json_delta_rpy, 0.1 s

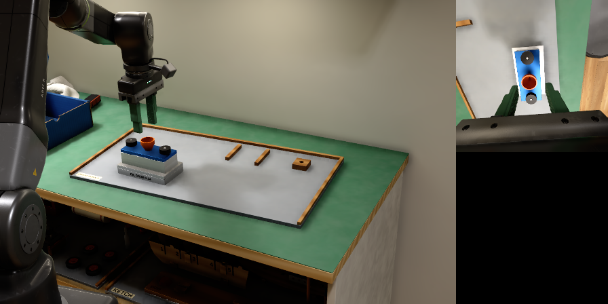R 638 28 144, 0 0 -100, -98 20 0, 46. Camera -561 -582 720, 85 29 -44, 30 -95 -4

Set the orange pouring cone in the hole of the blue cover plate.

{"arm": {"position": {"x": -14.8, "y": 0.0, "z": 10.3}, "grip": 0.78}}
